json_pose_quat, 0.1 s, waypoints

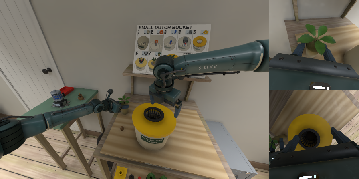R 452 -163 230, 18 -21 -96, -78 -63 -1, 110. L 655 33 91, 60 -63 -49, -72 -69 0, 57. Base. Camera 119 -6 529, 86 -6 -51, -7 -100 0
{"right": {"position": [0.452, -0.163, 0.230], "rotation": [0.056, 0.894, -0.426, 0.126], "gripper": 0.110}, "left": {"position": [0.655, 0.033, 0.091], "rotation": [0.197, 0.795, -0.338, 0.463], "gripper": 0.057}, "base": [0.000, 0.000, 0.000]}

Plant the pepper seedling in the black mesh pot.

{"right": {"position": [0.433, -0.236, 0.224], "rotation": [0.056, 0.897, -0.421, 0.124]}, "left": {"position": [0.654, 0.032, 0.092], "rotation": [0.195, 0.796, -0.340, 0.462], "gripper": 0.054}, "base": [0.001, 0.000, 0.000]}
